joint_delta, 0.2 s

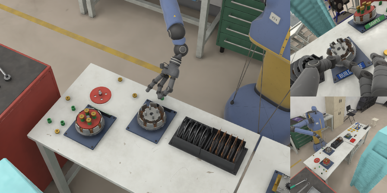R joints 108 57 -121 122 -27 -38 -114, 860 -238 126, 80 21 -56, -10 -88 -46, 45, tips 0 -5 174, 15 103 172, -15 22 178. Torso joints 593. Base. Camera 1785 642 1749, -42 -45 -79, -71 71 -3

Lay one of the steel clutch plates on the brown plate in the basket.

R510487510505469498540499t500501500i500500500m500500500 B500500500
